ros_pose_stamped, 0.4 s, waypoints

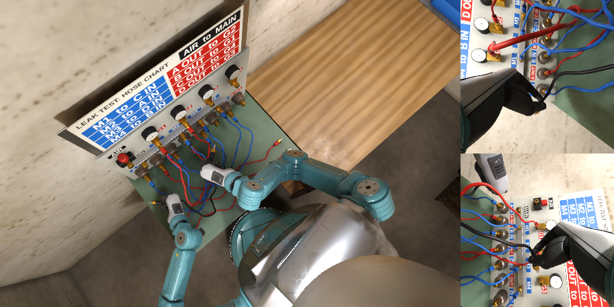R 444 16 1148, 57 -34 -75, 71 66 24, 0, tips 14 38 124, 16 55 126, 6 46 62. L 466 243 991, 49 42 -76, -79 58 -19, 0, tips 15 -37 124, 16 -56 126, 7 -45 63. Base. Camera 236 106 2104, 19 -16 -97, -64 -77 0
right_pose: {position: {x: 0.4436, y: 0.0164, z: 1.1478}, orientation: {x: 0.409, y: 0.842, z: -0.031, w: 0.352}}
right_gripper: {position: 0.0000}
right_thumb: {thumb_x: 0.0138, thumb_y: 0.0379, thumb_z: 0.1244}
right_index: {index_x: 0.0165, index_y: 0.0554, index_z: 0.1261}
right_middle: {middle_x: 0.0063, middle_y: 0.0457, middle_z: 0.0624}
left_pose: {position: {x: 0.4661, y: 0.2435, z: 0.9910}, orientation: {x: -0.451, y: 0.824, z: 0.071, w: 0.336}}
left_gripper: {position: 0.0000}
left_thumb: {thumb_x: 0.0146, thumb_y: -0.0373, thumb_z: 0.1244}
left_index: {index_x: 0.0160, index_y: -0.0561, index_z: 0.1259}
left_middle: {middle_x: 0.0066, middle_y: -0.0449, middle_z: 0.0629}
base: {forward: 0.0000, left: 0.0000, turn_left: 0.000}

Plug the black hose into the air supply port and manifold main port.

right_pose: {position: {x: 0.4614, y: 0.0881, z: 1.1899}, orientation: {x: 0.328, y: 0.872, z: 0.037, w: 0.362}}
right_thumb: {thumb_x: 0.0168, thumb_y: 0.0569, thumb_z: 0.1174}
right_index: {index_x: 0.0194, index_y: 0.0355, index_z: 0.1182}
right_middle: {middle_x: 0.0063, middle_y: 0.0457, middle_z: 0.0622}
left_pose: {position: {x: 0.5000, y: 0.2443, z: 1.0284}, orientation: {x: -0.398, y: 0.850, z: 0.024, w: 0.344}}
left_thumb: {thumb_x: 0.0157, thumb_y: -0.0486, thumb_z: 0.1206}
left_index: {index_x: 0.0179, index_y: -0.0445, index_z: 0.1220}
left_middle: {middle_x: 0.0066, middle_y: -0.0450, middle_z: 0.0630}
base: {forward: 0.0001, left: 0.0000, turn_left: 0.000}
